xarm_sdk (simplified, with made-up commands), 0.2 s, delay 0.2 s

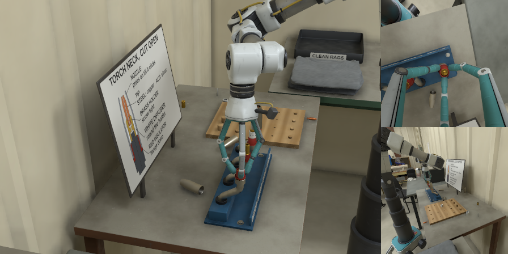R 469 28 145, 5 15 -99, 97 24 8, 22, tips 0 -18 199, 15 8 199, -15 9 199. Base. Camera 831 1052 869, -20 -86 -48, -97 24 -2
arm.set_servo_cartesian([468.8, 27.7, 145.2, 175.1, -7.6, 104.5])
arm.set_gripper_position(106)
arm.move_thumb(0.0, -17.9, 199.4)
arm.move_index(14.8, 7.7, 199.3)
arm.move_middle(-15.0, 8.6, 198.9)
base.move(0.0, 0.0, 0.0)

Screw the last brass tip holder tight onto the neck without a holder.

arm.set_servo_cartesian([475.9, -5.6, 195.9, 175.1, -6.9, 108.2])
arm.set_gripper_position(114)
arm.move_thumb(0.0, -18.9, 199.4)
arm.move_index(15.8, 7.7, 199.3)
arm.move_middle(-16.0, 8.6, 198.9)
base.move(0.2, 0.1, 0.0)
